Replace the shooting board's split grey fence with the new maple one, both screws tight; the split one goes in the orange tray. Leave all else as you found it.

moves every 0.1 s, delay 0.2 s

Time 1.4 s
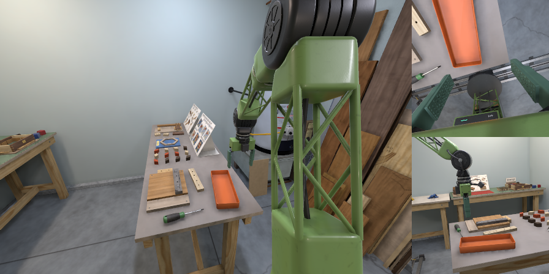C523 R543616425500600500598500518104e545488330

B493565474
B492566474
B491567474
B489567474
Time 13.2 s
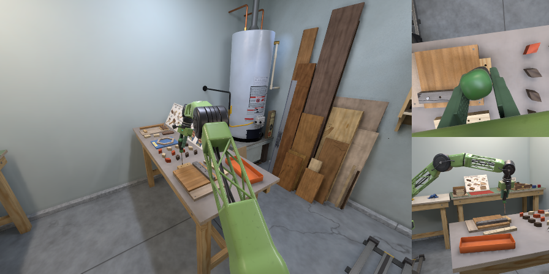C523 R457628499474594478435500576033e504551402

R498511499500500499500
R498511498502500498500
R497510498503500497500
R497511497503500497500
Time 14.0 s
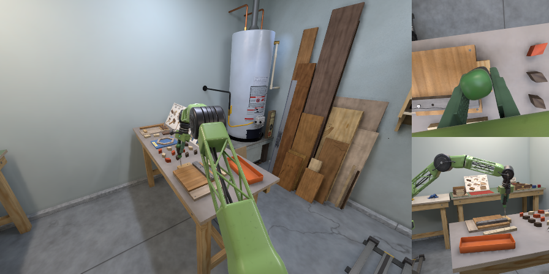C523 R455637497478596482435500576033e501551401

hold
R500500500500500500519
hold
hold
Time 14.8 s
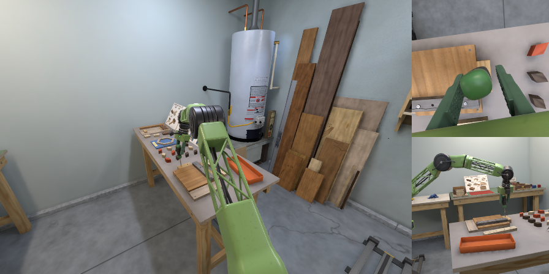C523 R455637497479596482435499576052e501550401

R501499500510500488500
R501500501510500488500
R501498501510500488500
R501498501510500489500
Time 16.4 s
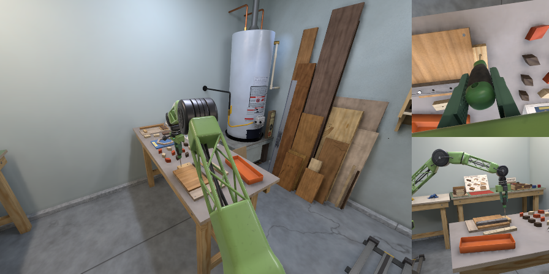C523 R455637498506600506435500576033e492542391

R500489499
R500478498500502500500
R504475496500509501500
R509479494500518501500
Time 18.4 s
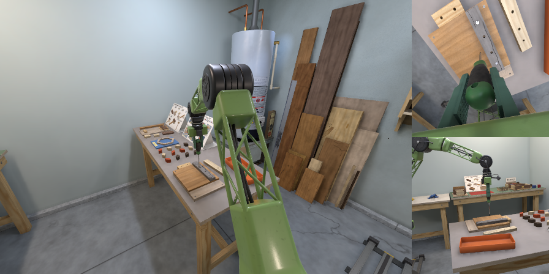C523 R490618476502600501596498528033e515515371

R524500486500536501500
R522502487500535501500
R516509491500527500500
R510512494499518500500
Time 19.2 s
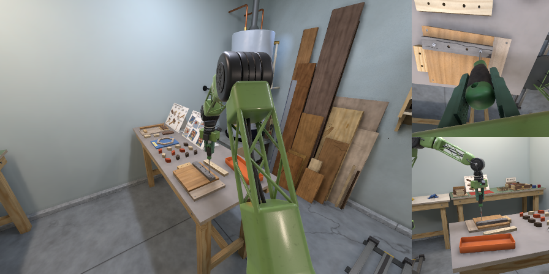C523 R506622467500600500582500443033e524509364

R500500500
R500503499
R500507499
R500507500
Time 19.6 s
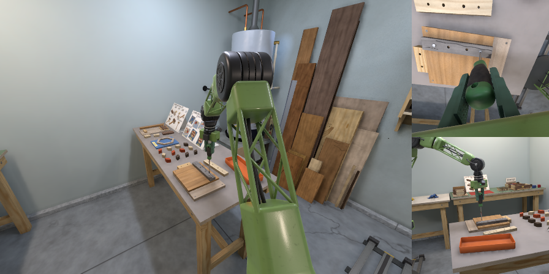C523 R506621467500600500582500443033e524509364

R500506501500499500500
R500504500500493500500
R500504501500484500500
R500504501500473500500
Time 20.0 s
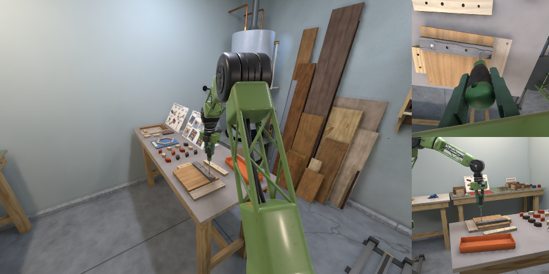C523 R506624467500600500583500444033e524509365

R500504501500464500500
R500503500500461500500
R500504501500460500500
R500504500500460500500
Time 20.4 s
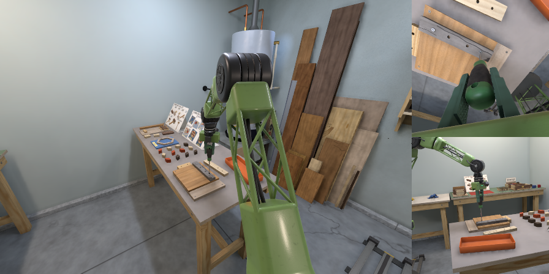C523 R506624467500600500598500479033e524509365

R500504500500460500500
R500503500500460500500
R500503500499460500500
R500503500500460500500
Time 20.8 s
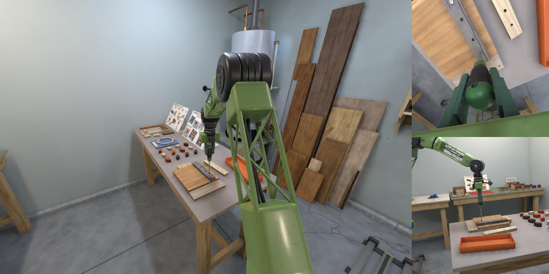C523 R506624467500600500592500539033e524509365

R500503500500460500500
R500502500500461500500
R500502500500461500500
R500502500500460500500
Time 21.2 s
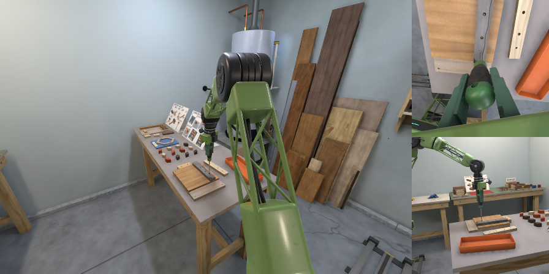C523 R506624467500600500553500585033e524509365

R500502500500460499500
R500503500500460499500
R500503500500461500500
R500503501500461500500
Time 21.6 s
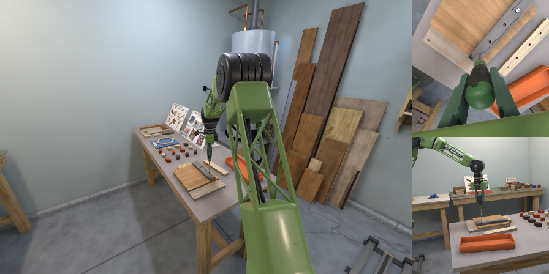C523 R506624467500600500495500600033e524509365

R500502500500460500500
R500503500500460500500
R500503500500460500500
R500503501500460500500
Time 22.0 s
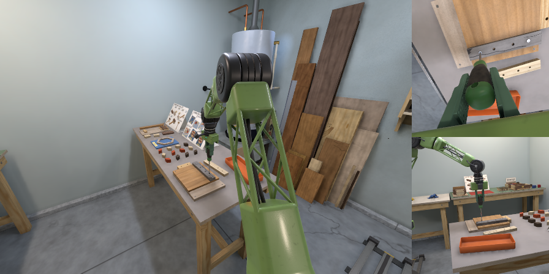C523 R506624467500600500439500579033e524509365

R500503500500461500500
R500503500500461500500
R500503500500471500500
R500503501500487500500
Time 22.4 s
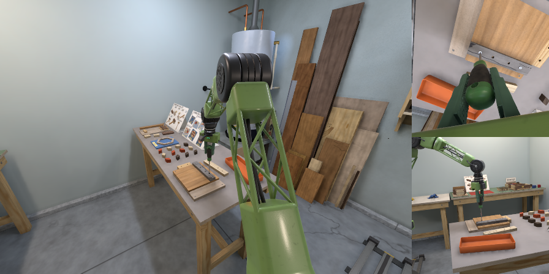C523 R506624467500600500405500530033e524509365

hold
hold
R500502500
R500499500500502500500
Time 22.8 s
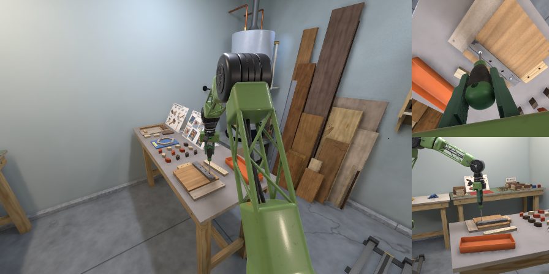C523 R506624467500600500400500504033e524509366

R500495500500506500500
R500495500500519500500
R500497500500532500500
R500500501500538500500
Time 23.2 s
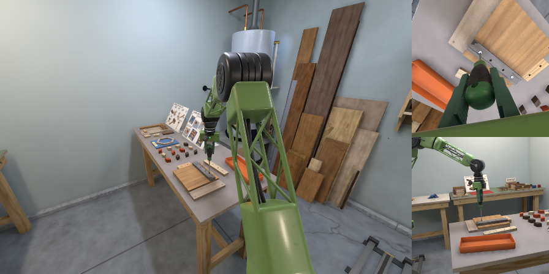C523 R506623467500600500401500512033e524509365

R500500500500539499500
R500500500500539499500
R500500500500539500500
R500499500500539500500
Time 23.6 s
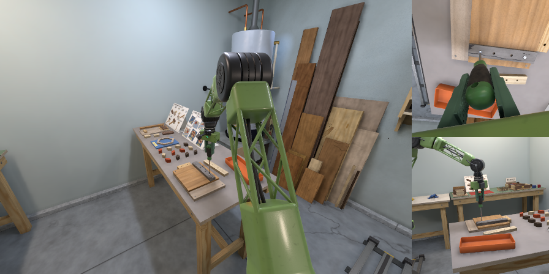C523 R506623467500600500424500564033e524509365

R500499500500539500500
R500500500500538500500
R500500500500538500500
R500500500500539500500
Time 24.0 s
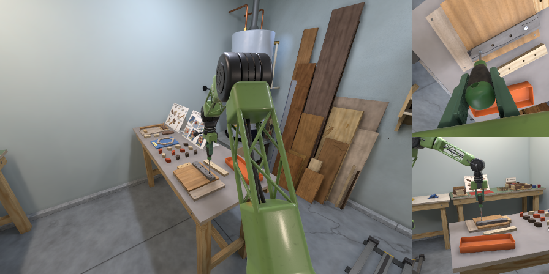C523 R506623467500600500474500596033e524509365

R500500500500539500500
R500500500500539500500
R500500500500539500500
R500500500500539500500
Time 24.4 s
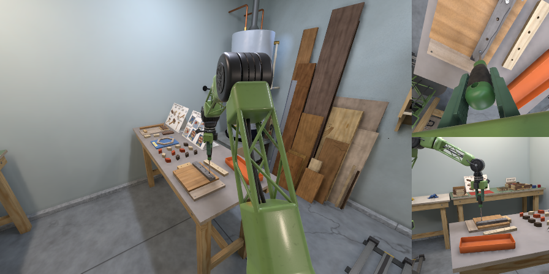C523 R506623467500600500533500594033e524509365

R500499500500539500500
R500499500500539500500
R500500500500539500500
R500500500500538500500
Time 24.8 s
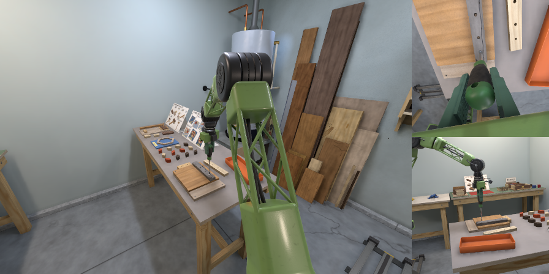C523 R506623467500600500581500559033e524509365

R500500500500538500500
R500500500500539500500
R500500500500539500500
R500500500500539500500
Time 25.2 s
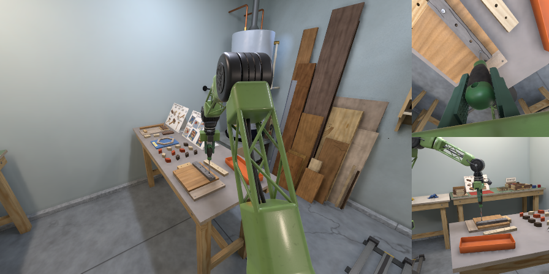C523 R506623467500600500600500503033e524509365

R500499500500539500500
R500500500500539500500
R500500500500539500500
R500500500500539500500
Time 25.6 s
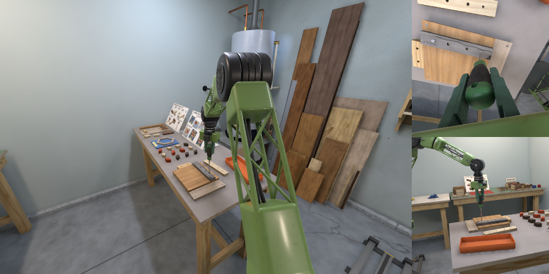C523 R506623467500600500584500445033e524509365

R500499500500539500500
R500499500500539500500
R500500500500538500500
R500500500500537500500
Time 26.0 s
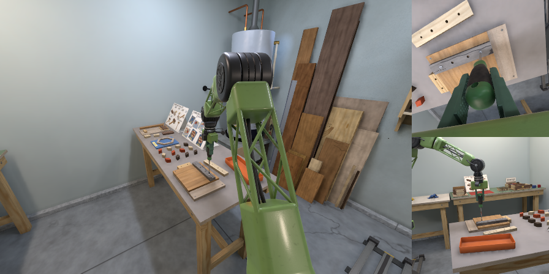C523 R506623467500600500537500407033e524509365

R500503500500525500500
R500505500
R500505500500488500500
R500502500501471500500
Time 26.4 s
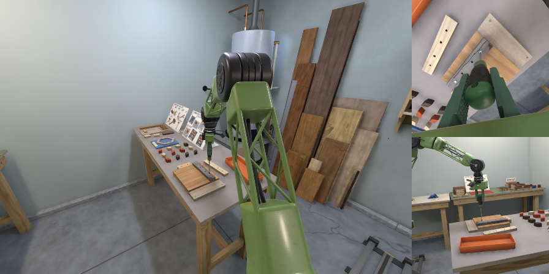C523 R506624467500600500494500400033e524509365

R500501500500463500500
R500501500500460500500
R500501500500460500500
R500502500500460500500
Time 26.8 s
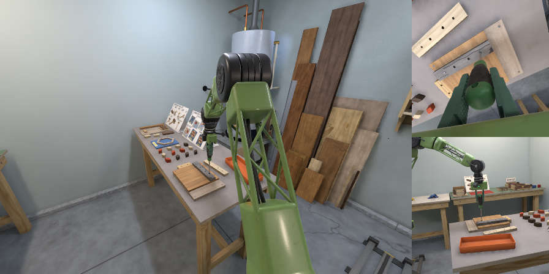C523 R506624467500600500537500407033e524509365

R500501500500460500500
R500501500500461500500
R500501500500461500500
R500502500500461500500
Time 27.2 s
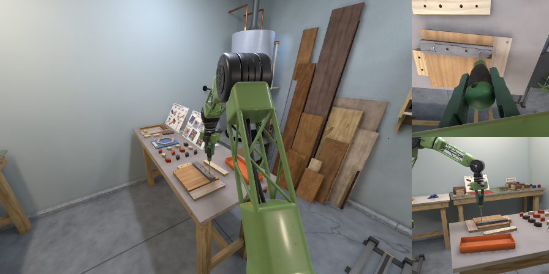C523 R506624467500600500584500446033e524509365

R500502500500461500500
R499502501500461500500
R500501500500461500500
R500501500500461500500
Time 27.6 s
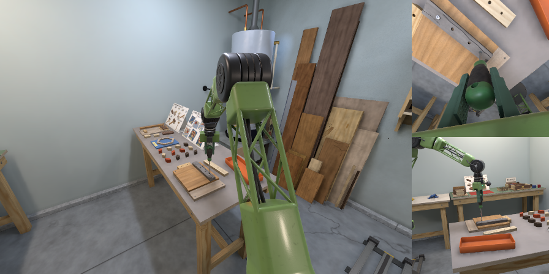C523 R506624467500600500600500503033e524509365

R500501500500461500500
R500501500500460500500
R500501500500460500500
R500502500500461500500
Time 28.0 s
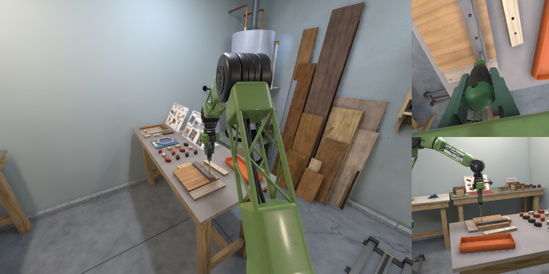C523 R506624467500600500580500560033e524509365

R500502500500461500500
R500501500500461500500
R499501500500461500500
R499501500500461500500
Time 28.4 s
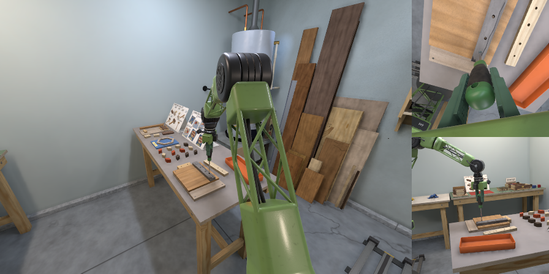C523 R506624467500600500531500595033e524509365

R500501500500461500500
R500501500500461500500
R500501500500461500500
R500501500500461500500
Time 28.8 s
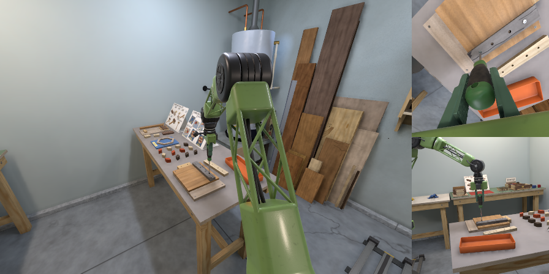C523 R506624467500600500472500596033e524509365

R500501500500461500500
R500501500500461500500
R500501500500461500500
R500501500500461500500
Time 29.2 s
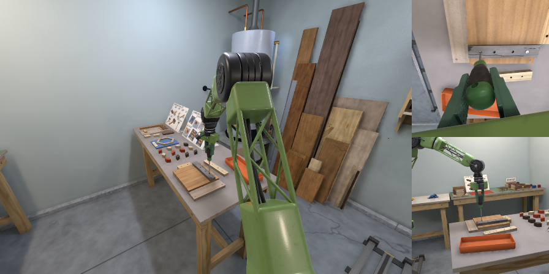C523 R506624467500600500422500563033e524509365

R500502500500461500500
R500502500500471500500
R500502500500487500500
hold
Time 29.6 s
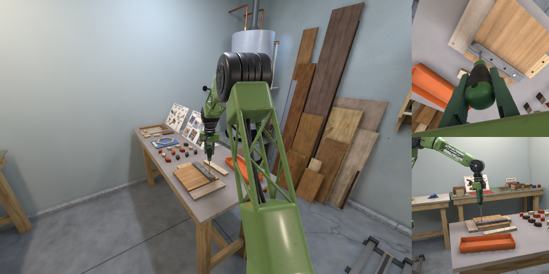C523 R506624467500600500400500509033e524509365

hold
R500498500500502500500
R500494500500507500500
R500494500500520500500
